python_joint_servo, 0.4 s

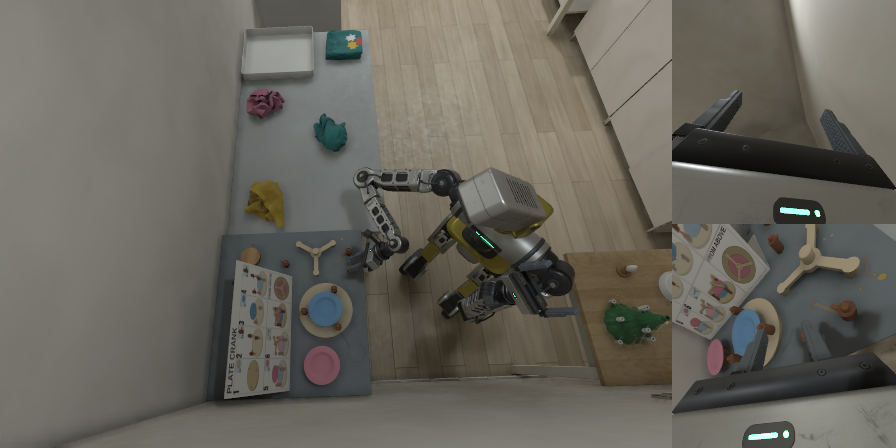R joints 49 55 -66 133 15 -104 -52, 442 -266 965, 68 -38 -63, -72 -51 -47, 48. L joints 36 -14 -23 138 34 26 129, 222 179 1440, -19 31 93, 19 94 -28, 110. Torso joints 430. Base. Camera 691 -27 2233, -23 -30 -93, -75 66 -3
right.servo_j([0.855, 0.952, -1.149, 2.329, 0.254, -1.815, -0.903])
right.gripper.move(0.048)
left.servo_j([0.627, -0.237, -0.399, 2.414, 0.592, 0.458, 2.259])
left.gripper.move(0.110)
torso.move(0.430)
base.move(0.000, 0.000, 0.000)

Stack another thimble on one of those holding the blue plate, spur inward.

right.servo_j([0.871, 1.077, -1.199, 2.383, 0.348, -1.809, -1.144])
